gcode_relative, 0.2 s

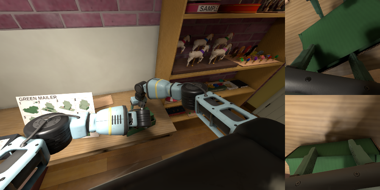R 578 -126 59, -2 21 -98, 13 -97 -21, 70. L 454 -88 101, 52 7 -85, -52 -77 -38, 76. Base. Camera 114 -26 634, 71 -23 -67, -30 -95 0

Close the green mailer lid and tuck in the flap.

T2 G91 G1 X0.4 Y-0.5 Z-2.9 A-0.1 B3.7 C0.1 S75.2
